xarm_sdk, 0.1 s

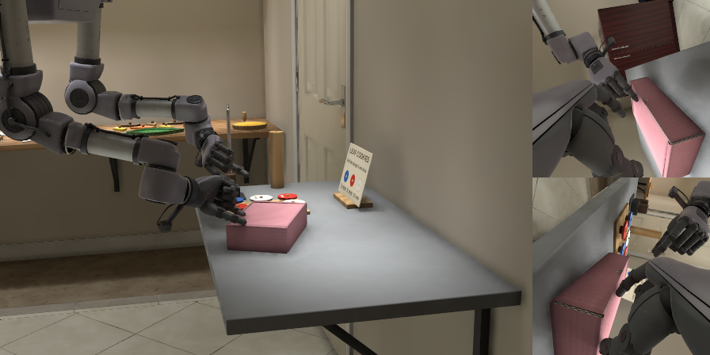R 447 -60 855, 87 14 -46, -13 99 6, 41, tips 15 8 124, 24 83 126, 5 44 74, -11 40 66, -27 38 59. L 412 115 908, 85 -24 -47, 25 97 -5, 42, tips 15 -7 125, 24 -86 126, 5 -43 74, -11 -40 66, -27 -37 60. Base. Camera 688 -1437 1247, -13 97 -21, 99 12 -3
right.set_servo_cartesian([447.4, -60.4, 855.1, 173.2, 62.1, -178.4])
right.set_gripper_position(359)
right.move_thumb(15.3, 7.8, 124.3)
right.move_index(23.8, 83.0, 125.7)
right.move_middle(5.0, 43.7, 74.1)
right.move_ring(-11.3, 40.1, 65.6)
right.move_little(-27.0, 37.6, 59.2)
left.set_servo_cartesian([412.3, 114.9, 907.8, -173.7, 62.0, 171.3])
left.set_gripper_position(374)
left.move_thumb(15.4, -7.3, 124.8)
left.move_index(24.0, -85.9, 125.6)
left.move_middle(5.0, -43.2, 74.4)
left.move_ring(-11.3, -39.8, 66.2)
left.move_little(-27.0, -37.2, 59.8)
base.move(0.0, 0.0, 0.0)

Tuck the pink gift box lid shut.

right.set_servo_cartesian([447.5, -60.3, 853.4, 176.9, 62.8, -174.4])
right.move_thumb(15.2, 7.7, 124.2)
right.move_index(24.2, 82.6, 126.0)
right.move_middle(5.0, 43.7, 74.2)
right.move_ring(-11.5, 40.1, 65.8)
right.move_little(-27.3, 37.5, 59.3)
left.set_servo_cartesian([400.9, 128.8, 931.1, -173.6, 62.1, 171.4])
left.set_gripper_position(372)
left.move_thumb(15.3, -7.4, 124.9)
left.move_index(24.0, -86.3, 125.6)
left.move_middle(5.0, -43.2, 74.5)
left.move_ring(-11.3, -39.8, 66.3)
left.move_little(-27.2, -37.2, 59.9)
base.move(0.1, 0.3, 0.0)
